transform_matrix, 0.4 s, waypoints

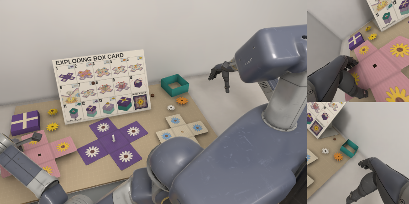R 497 -319 172, 0 0 -100, 100 0 0, 96, tips 15 -12 123, 21 106 124, 4 106 125, -13 107 122, -28 104 102. L 565 561 62, 0 1 -100, -100 -4 0, 84, tips 15 3 124, 21 -96 125, 4 -96 125, -13 -96 121, -27 -93 108. Camera -149 405 816, 67 -38 -64, -48 -87 2
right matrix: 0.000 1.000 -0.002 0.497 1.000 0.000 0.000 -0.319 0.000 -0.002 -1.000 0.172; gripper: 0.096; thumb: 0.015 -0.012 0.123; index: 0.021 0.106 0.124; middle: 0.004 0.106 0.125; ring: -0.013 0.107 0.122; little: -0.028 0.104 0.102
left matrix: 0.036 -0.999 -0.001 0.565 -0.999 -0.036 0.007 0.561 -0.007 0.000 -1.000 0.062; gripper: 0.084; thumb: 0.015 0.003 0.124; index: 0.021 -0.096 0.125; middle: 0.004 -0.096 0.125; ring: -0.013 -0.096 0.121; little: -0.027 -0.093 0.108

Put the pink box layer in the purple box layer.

right matrix: 0.000 1.000 -0.002 0.497 1.000 0.000 0.002 -0.320 0.002 -0.002 -1.000 0.172
left matrix: -0.410 -0.912 0.005 0.575 -0.912 0.410 0.002 0.458 -0.004 -0.004 -1.000 0.128; gripper: 0.069; thumb: 0.015 -0.010 0.126; index: 0.021 -0.090 0.126; middle: 0.004 -0.094 0.125; ring: -0.013 -0.094 0.121
